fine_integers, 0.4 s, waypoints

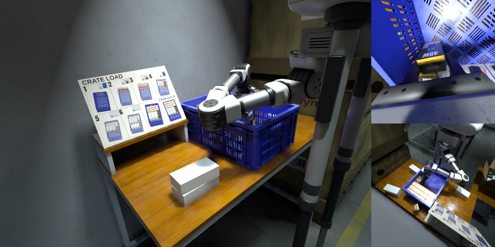R 529 -57 956, 0 -23 -97, 0 97 -23, 62. Base. Camera -65 770 1327, 75 -54 -39, -61 -79 -9
52872,-5735,95618,1,31171,-3575,6239,0,0,0

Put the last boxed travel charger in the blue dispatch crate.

52824,-5352,107338,-1,31392,-687,6236,-6,4,0
